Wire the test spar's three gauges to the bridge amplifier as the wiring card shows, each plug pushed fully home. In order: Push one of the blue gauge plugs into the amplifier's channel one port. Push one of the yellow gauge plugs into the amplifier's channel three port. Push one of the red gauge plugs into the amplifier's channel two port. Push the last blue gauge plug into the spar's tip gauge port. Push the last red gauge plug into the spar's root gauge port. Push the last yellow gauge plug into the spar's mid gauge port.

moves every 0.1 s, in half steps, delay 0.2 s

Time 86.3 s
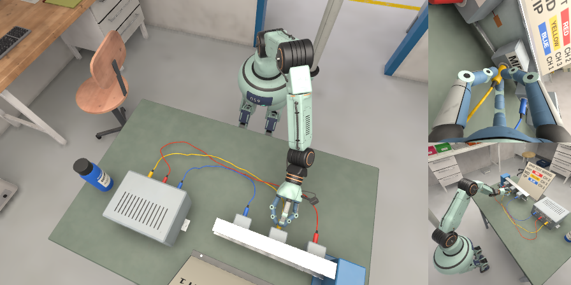C560 R541730295467542416412455512010t500488645i507507644m485508646e553643410

R491506476i488490491m520490488
Rt500513493i487489491m522489488
Rt500514493i486489490m522489487
Rt500515492i485488489m524488486
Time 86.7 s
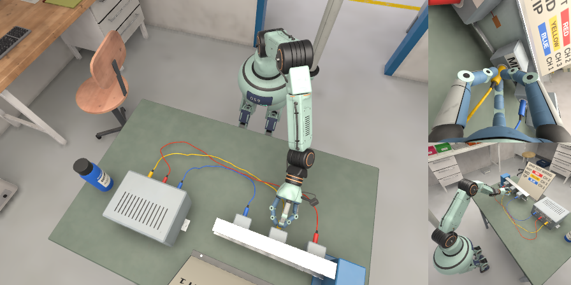C560 R540730294467542416412455512009t500488645i506506643m484507646e553644409

hold
R496506488
R499504496t500513493i487490491m522490488
R502502501t500510495i491492493m517492491
R501500503t500507497i493493496m514493494
R501500503t500506498i496494497m511494495
Rt500505498i497496498m510495496
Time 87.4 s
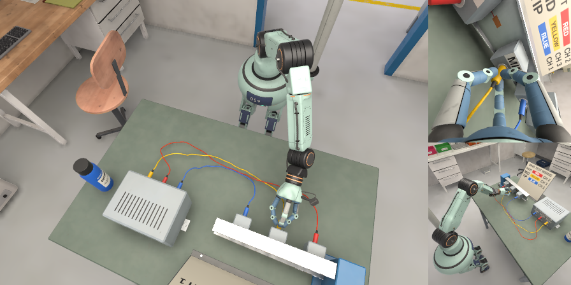C560 R541730294467542416412455512010t500488645i506507644m485508646e553643410

Rt500502500i501498500m505497498
Rt500501499i502499500m504497498
hold
Rt500501499i502499500m503498498
Ri501500500m502499499
R502498501t500500501i499500500m501500500
Rt500498500i501502500m498501500
R501496503t500496500i503503500m497502500
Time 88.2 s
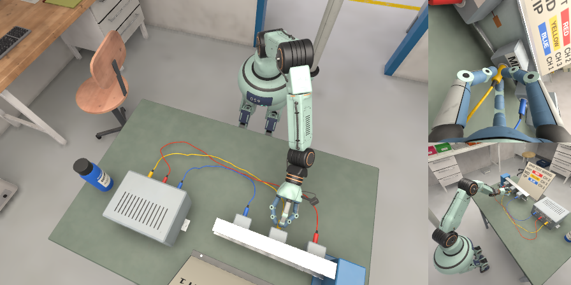C560 R541730294467542416412455512013t500487646i509507645m484509647e553643410

Rt500496500m497501499
R501498503t500497500
Rt500497500i504501501m501500500
R500500500i504501501
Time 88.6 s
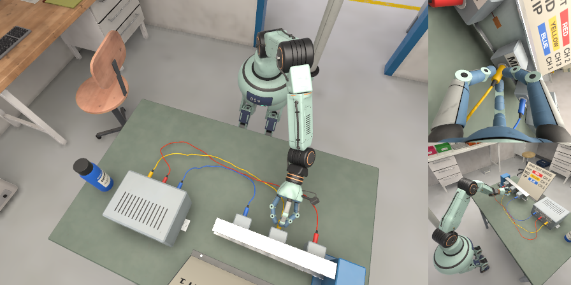C560 R541730295467543416412455512019t500483646i511509644m481511647e553642410

Rt500498501i505501502
R501496504t500487501i514507502m491505500
R504484512t500484501i516508501m487507500
R509470522503500499500t500486500
